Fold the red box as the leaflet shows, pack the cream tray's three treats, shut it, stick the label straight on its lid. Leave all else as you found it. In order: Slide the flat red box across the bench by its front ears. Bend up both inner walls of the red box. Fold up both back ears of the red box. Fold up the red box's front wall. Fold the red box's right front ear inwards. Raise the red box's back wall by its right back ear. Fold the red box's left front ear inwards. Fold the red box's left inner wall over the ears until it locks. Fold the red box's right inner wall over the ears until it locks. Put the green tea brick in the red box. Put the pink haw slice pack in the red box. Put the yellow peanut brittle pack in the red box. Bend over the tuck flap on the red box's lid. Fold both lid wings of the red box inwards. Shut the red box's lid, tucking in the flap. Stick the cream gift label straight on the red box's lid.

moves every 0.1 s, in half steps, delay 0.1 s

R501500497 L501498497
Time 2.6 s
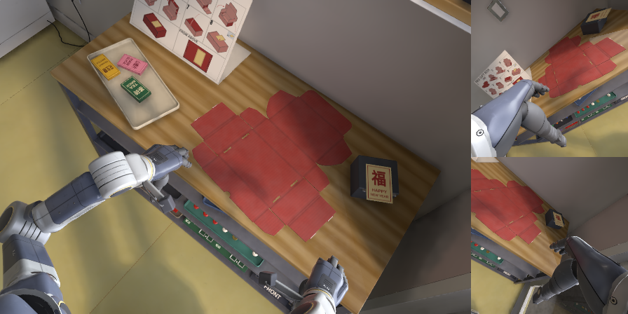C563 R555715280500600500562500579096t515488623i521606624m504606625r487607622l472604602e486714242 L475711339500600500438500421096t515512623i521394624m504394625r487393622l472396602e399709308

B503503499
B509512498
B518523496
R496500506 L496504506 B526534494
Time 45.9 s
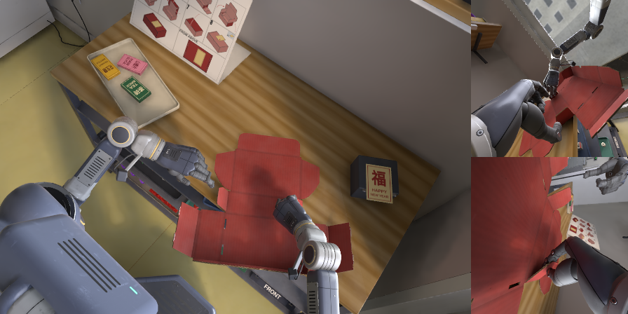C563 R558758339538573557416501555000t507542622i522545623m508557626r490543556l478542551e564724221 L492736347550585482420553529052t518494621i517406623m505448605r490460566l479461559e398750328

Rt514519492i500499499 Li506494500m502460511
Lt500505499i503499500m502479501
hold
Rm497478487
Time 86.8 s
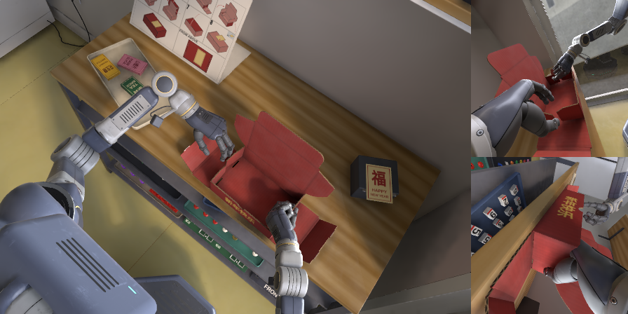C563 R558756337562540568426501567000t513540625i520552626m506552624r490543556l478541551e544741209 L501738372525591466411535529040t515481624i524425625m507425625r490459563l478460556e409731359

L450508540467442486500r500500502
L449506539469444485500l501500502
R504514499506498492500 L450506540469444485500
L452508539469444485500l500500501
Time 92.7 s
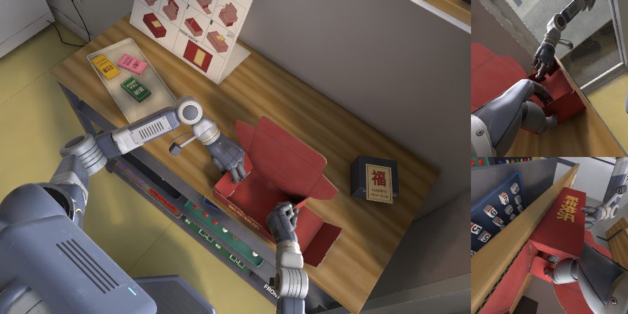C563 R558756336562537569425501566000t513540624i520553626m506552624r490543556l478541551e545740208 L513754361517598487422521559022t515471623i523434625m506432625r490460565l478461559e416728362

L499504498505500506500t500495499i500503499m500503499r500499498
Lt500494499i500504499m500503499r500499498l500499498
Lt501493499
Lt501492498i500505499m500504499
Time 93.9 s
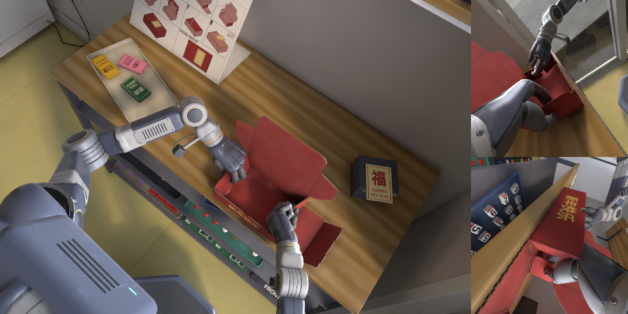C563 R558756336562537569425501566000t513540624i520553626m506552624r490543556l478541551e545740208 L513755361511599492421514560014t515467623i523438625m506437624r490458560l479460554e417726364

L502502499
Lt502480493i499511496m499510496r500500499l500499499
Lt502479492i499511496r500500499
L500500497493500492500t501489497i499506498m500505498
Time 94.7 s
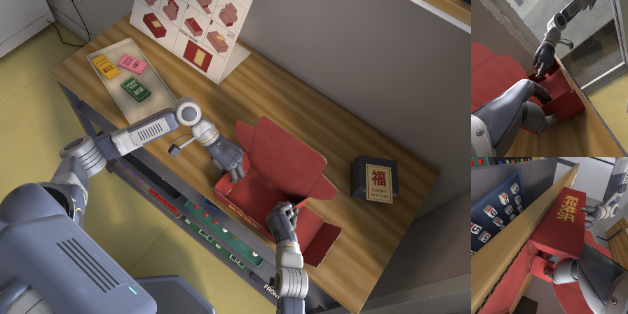C563 R558756336562537569425501566000t513540624i520553626m506552624r490543556l478541551e545740208 L513754361522596484422527557018t514471624i523438625m507437625r490458560l478460554e415731360

L499546496t501501500
Rt503527488 L503552495500500503500
L505552493506502516500t502501500i500499500
Rt503528488i491484493m498492496 L506552492509502526500r500503501
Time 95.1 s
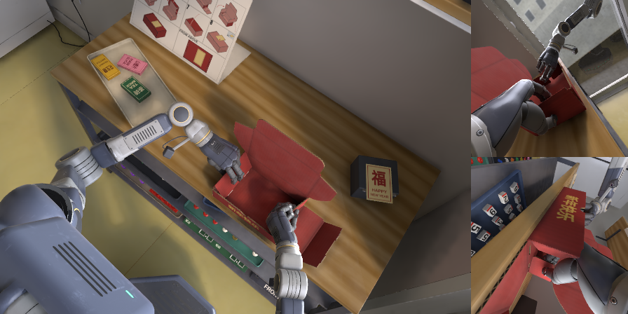C563 R558755336562536569425501567000t516538625i528551626m507551623r490543556l478541551e545740208 L513756361532593481426537555023t514471623i523433625m507433625r490456558l478460554e413735356

L508552491512500532500t501501501r500503502
L505552490510500531500m499500499
Ri491483492m500493496 L503550492505502525500i500501500r500502506
L499528493499502517500t500497500r500500507
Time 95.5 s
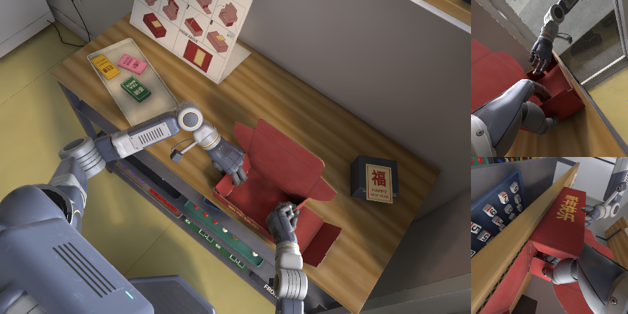C563 R558755336562536569426501567000t516538625i528550626m505550623r490543556l478541551e545740208 L514757361517598494421517558026t515474624i523433625m506433625r489458554l478460554e416729361

L496490495492500507500m500500501e503488510
Rt506528488i496483492 L497476497490500501500t501496500m501500501r500501508
L500480497t502495499
L500488497t501493499r500500501
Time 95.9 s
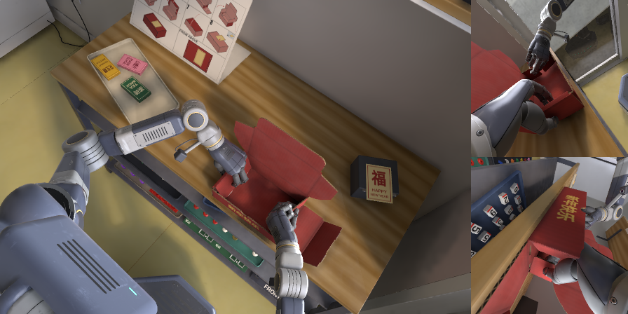C563 R558756336562537569425501566000t514539625i522552626m506551624r490543556l478541551e545740208 L514756360511599493420513559027t514475624i523433625m506433625r490458560l478460554e417727364

hold
Lt501491498r500500499
Lr500500499
Lt502490497
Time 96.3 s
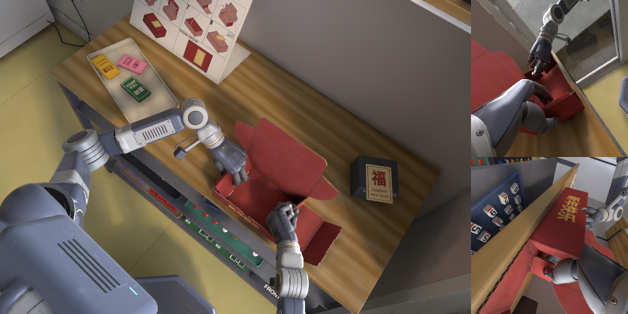C563 R558755336562537569425501566000t514539625i522552626m506551624r490543556l478541551e545740208 L514755360511599492420514559027t515476625i523433625m507433625r490459561l478460554e417726364

Lt502489497r500500499
Lr500500499
L499498498t501498500i500499500m500505500r500501506l501501505
L497498500t500499500
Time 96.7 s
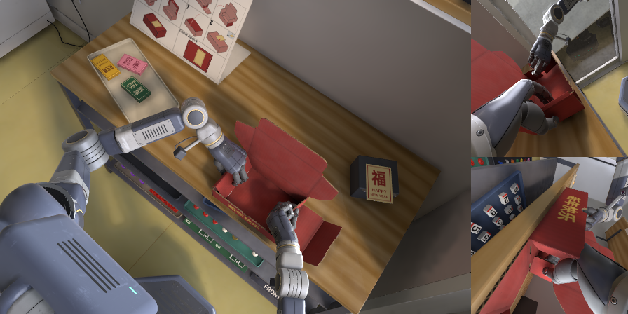C563 R558755336562537570425501566000t514539625i522552626m506551624r490543556l478541551e546739208 L514755360511599492420514559026t515475624i523433625m507433625r490459560l478460554e417726364

L497498500m499500500
L496500501t501484496i500506499m499504498r500500501l501500500
L494500502t503471491i499513497m499510495r500500497l501500498
L494500502t504464486i498516495m500516493
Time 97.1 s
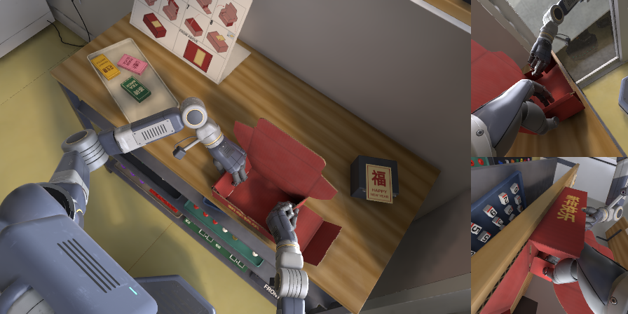C563 R558756336562537569425501566000t514539625i522552626m506551624r490543556l478541551e545740208 L513754360511599492420514559027t515475624i523433625m506433626r490460565l479461559e417727364

L496498501r500500497l501500497
L499498498t503470487i499510497m500509497r500500497
L500504497t503471487r500499497l501500498
L500512497t503471487m499507498l500500498
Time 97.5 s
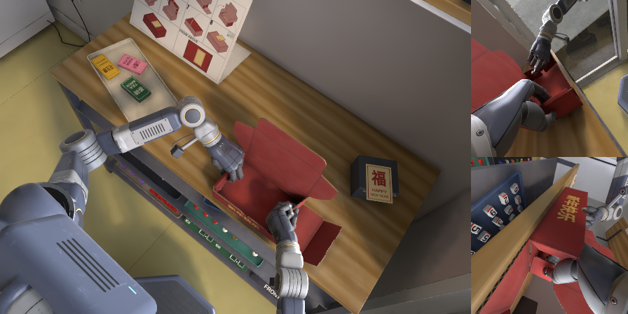C563 R558756336562537569425501566000t514539625i522552626m506551624r490543556l478541551e545739208 L512755361511599492420513559004t515465623i522445622m506445621r490459562l479461556e416727363

L502520496t503470487i499509497m499509497r500499497l500500498
L502522496t503473488m499509497l500500498
L502532496t502475490i499507498m500507498r500499498l500499498
Rm499493496 L503540497t503479491r500499498
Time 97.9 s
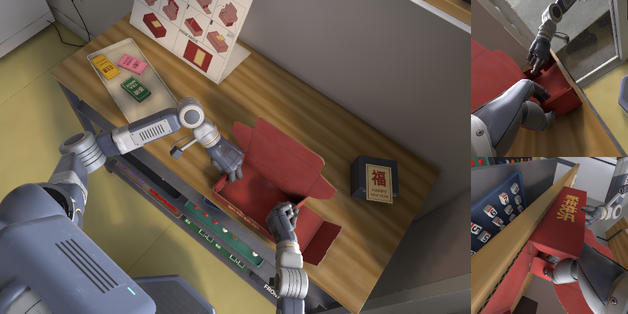C563 R558756336562537569425501566000t514539625i522552626m506551624r490543556l478541551e545740208 L511756361512599492420514559003t515463623i523445623m506444623r490458559l479461553e416728363

L503542497t502481493i499505499m500506498l500499499
L502542496t502483494i499504499m499505498r500500498l500499499
L502542496l500499499
Lt502483495m500504499l500499499
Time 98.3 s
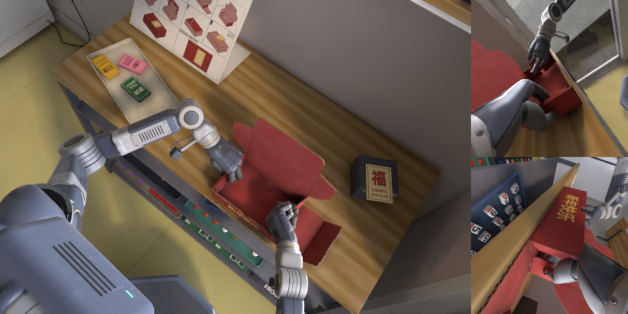C563 R558756336562537569425501566000t514539625i522552626m505552624r490543556l478541551e545740208 L512757361513599493420515559004t515464623i523445623m506445622r490456557l478460552e416728362

Lt502482494l500499499
R506512500497500500500 L502536496498500504500t503473488i498509496m500509496l500499500
R510510497493500504500 L500526494501498507500t504470487i498510496m499510496
R515508495488500508500 L500516494503498510500t504470486
R518506493487502509500 L499504493503498510500m499511495r500501499e502486509
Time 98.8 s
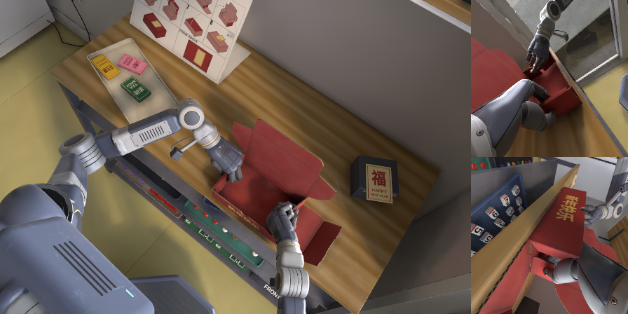C563 R558756336561540568425502566000t514540625i522552626m505552624r490543556l478541551e547739208 L511757361511599494420513559003t515463622i523445623m506444622r490456556l478458551e416728363

R514506501489502509500 L501500504502500509500i498512495
R512506514494506505500 L507502523501504504500
R511506525497508500500 L513502536500506500500
R511506528497508500500 L515502539500506500500
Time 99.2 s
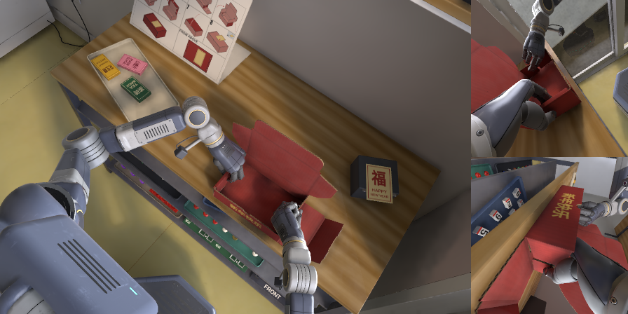C563 R561756336560548564426502567000t514539625i522552626m505552623r490543556l478541551e550737211 L512756363506600496420507560003t516462623i522444624m506444623r490457556l478458551e418724365

R508506522497506500500 L512502532500504500500
L505502515500502500500
hold
hold
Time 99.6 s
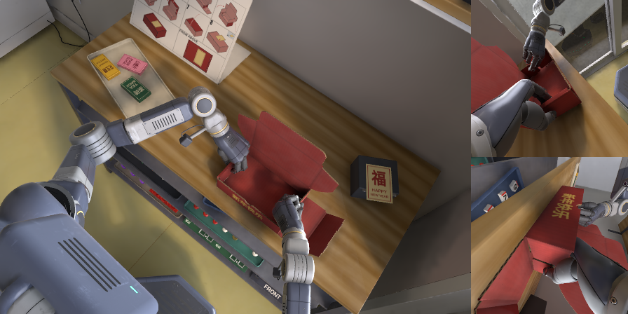C563 R562756341562548562429503570000t514539625i522552626m505552623r490543556l478541551e548740216 L515756370506600495422508562003t516462623i522444624m507444623r490457556l478458551e423722367

hold
R503506500
B502504500
B506515500
B510526500
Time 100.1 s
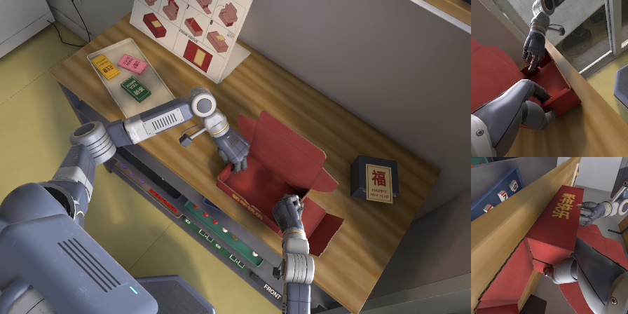C563 R562756341562548562429502570000t514539625i522552626m505552623r490543556l478541551e548740217 L515756370506600496422507562003t516462623i522444624m507444623r490457556l478458551e422722367

B511529500
B508522500
hold
hold
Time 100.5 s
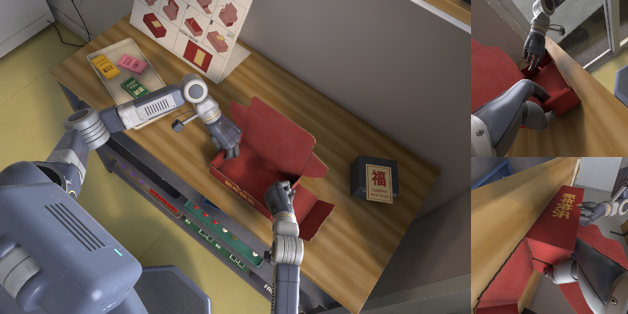C563 R556756353562548562429503570000t514539625i522552626m505552623r490543556l478541551e543740227 L508756381506600495422508562003t516462623i522444624m507443623r490457556l478458551e417722377

hold
hold
hold
hold
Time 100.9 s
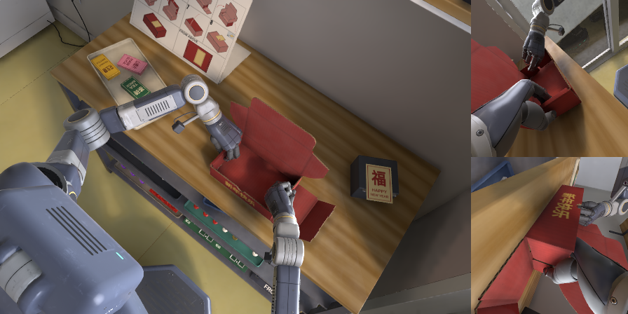C563 R557756351562548562429502570000t514539625i522552626m505552623r490543556l478541551e543740227 L509756379506600496422507562003t516462623i522444624m507444623r490457556l478458551e417722377

hold
hold
hold
R499500498500500500500 L499500498
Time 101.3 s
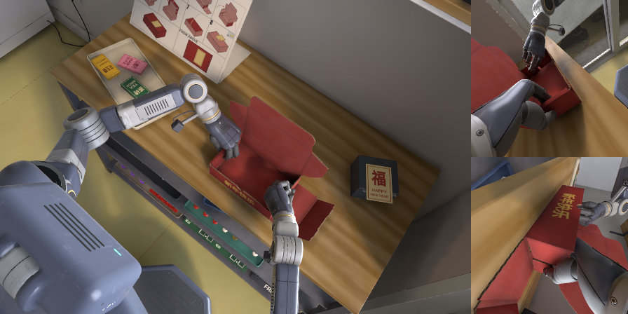C563 R557756352562548562429503570000t514539625i522552626m505552623r490543556l478541551e543740227 L509756380506600495422507562003t516462623i522444624m507444623r490457556l478458551e417722377

hold
R500500500495500504500t504517494i498489496m500496499 L499498498499500498500t501482493i499508497m499508497
R500498503480500514500t501503499i500498499m500499499 L499498498497498497500t500497499i500501499m500501499
R500496506468500525500t500499500i500501500m500501500 L499496498495496494500t500501500i500499500m500499500
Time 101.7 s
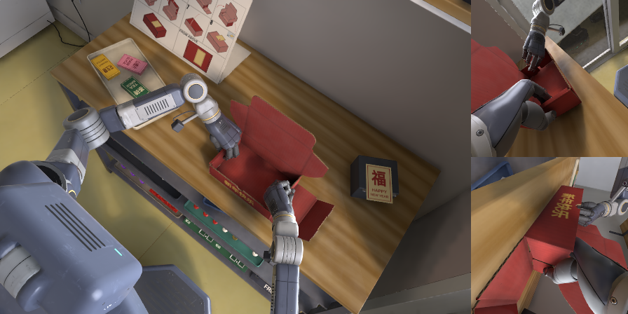C563 R556756352562549562429502570000t514539625i522552626m505552623r490543556l478541551e543740227 L509756380506600495422508562004t516462623i522444624m506443623r490457556l478458551e417722377

R501496510461500531500t500498500i500503500m500503500 L499496498495496494500t500502500i500497500m500498500
R497482505464500528500t500497500i500504500m500504501 L497496500496496493500t500502500i500497500m500497500
R488450492482500516500t501495500i500508500m500507501r500499501l500499501
R480424477t501487499i500515499m500516501r500497503l501498503 L497482497i500499500
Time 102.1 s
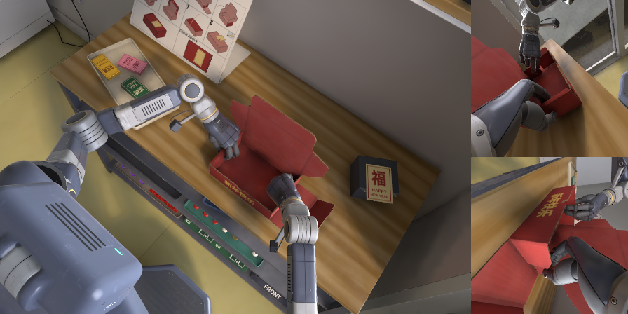C563 R556755353549574545428506569003t513536625i522555626m505554623r490543556l478541551e556729238 L509756380511599492421513560009t515466623i523441624m506441624r490457556l478458551e415724376

R481418469501502502500t501483499i500519499m501520501r500498506l501498505 L498446494i500501500m500501500
R494432468502506511500i501515499m501515501r500500505l500499503 L500420494i500501500m500501500
R515462471506516532500t501492500r500500504l500500502 L506416492500500503500e517454525
R532486470509526550500i501503500l500500502 L520434483502498506500t500502500i500499500m500499500r500501502l500500501e524452524
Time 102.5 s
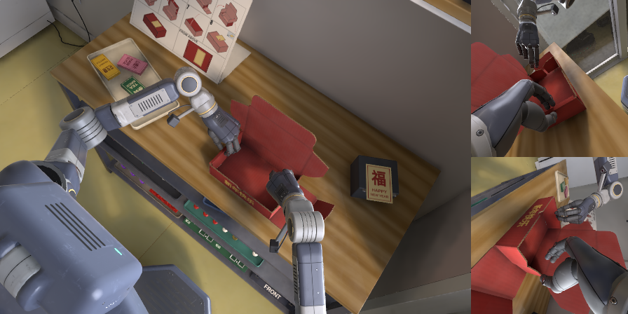C563 R553739347546577544429503570038t514521624i522573625m506573625r490540561l479539555e559724237 L509746380512599492421514559010t515466623i523441624m507440623r490457556l478458551e415721378

R541496468510530557500r500500502 L539468469505494509500t500503501i501498501m500498501r500502503l501502503
R544498465511530556500r500500502 L553494454509492511500i501497501m500497501r500502507l501502506
R544500462511530556500r500500502l501500502e465530469 L556506452510492512500t500502501i501497501r500501504l501501503
R544502462510530557500m500501500r500500502 L549522458508494512500m500498501l500500502
